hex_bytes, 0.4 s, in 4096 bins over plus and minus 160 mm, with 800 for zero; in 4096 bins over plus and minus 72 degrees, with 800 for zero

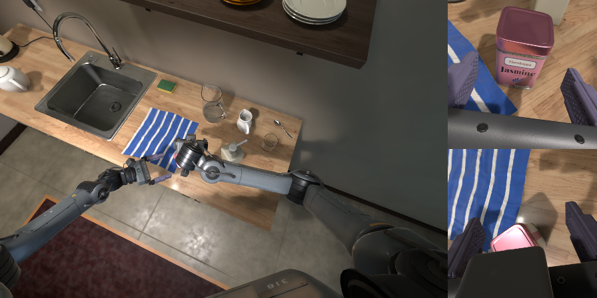R -134 666 292, -15 80 59, 98 18 2, 94. L -264 761 214, 82 41 39, 43 0 -90, 94. Base. Camera 881, 0 93 36, 100 0 0

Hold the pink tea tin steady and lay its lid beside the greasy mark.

42371472888D7ED5BF000800800800800800800000800800800
